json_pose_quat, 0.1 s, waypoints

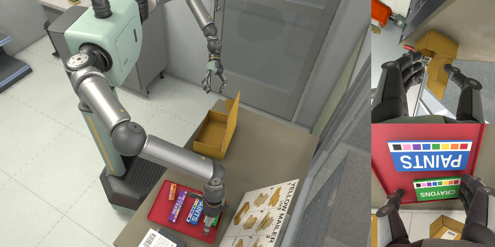R 603 -438 862, 1 5 -100, 9 99 5, 118, tips 0 -71 143, 23 65 146, 0 65 147, -23 64 147. L 477 154 970, 21 -83 -52, 92 34 -17, 45, tips 0 32 145, 23 -30 146, 0 -30 146, -23 -30 147. Base. Camera 645 -867 1934, -20 61 -77, 96 28 -3
{"right": {"position": [0.603, -0.438, 0.862], "rotation": [0.004, 0.045, 0.999, 0.026], "gripper": 0.118, "thumb": [0.000, -0.071, 0.143], "index": [0.023, 0.065, 0.146], "middle": [0.000, 0.065, 0.147], "ring": [-0.023, 0.064, 0.147]}, "left": {"position": [0.477, 0.154, 0.970], "rotation": [0.354, 0.463, 0.738, -0.339], "gripper": 0.045, "thumb": [0.000, 0.032, 0.145], "index": [0.023, -0.030, 0.146], "middle": [0.000, -0.030, 0.146], "ring": [-0.023, -0.030, 0.147]}, "base": [0.000, 0.000, 0.000]}

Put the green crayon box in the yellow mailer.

{"right": {"position": [0.602, -0.443, 0.860], "rotation": [0.003, 0.045, 0.999, 0.030], "gripper": 0.102, "thumb": [0.000, -0.062, 0.145], "index": [0.023, 0.057, 0.146], "middle": [0.000, 0.057, 0.147], "ring": [-0.023, 0.056, 0.147]}, "left": {"position": [0.478, 0.153, 0.970], "rotation": [0.354, 0.464, 0.739, -0.337], "gripper": 0.044, "thumb": [0.000, 0.031, 0.145], "ring": [-0.023, -0.031, 0.147]}}
